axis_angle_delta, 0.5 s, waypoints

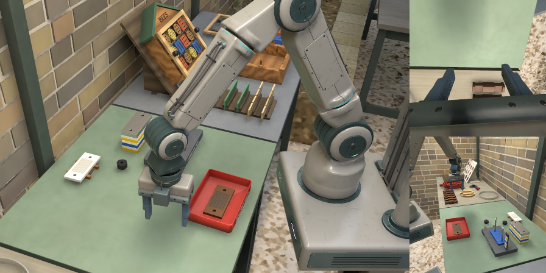R 481 155 188, 0 0 -100, -97 25 0, 75. Base. Camera 452 865 944, -5 -80 -60, -100 3 5

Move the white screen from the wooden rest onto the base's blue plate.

position: -0.1 0.1 0.0; rotation: 0.83 0.54 0.16 0.3
base: 4.3 -0.2 -4.7
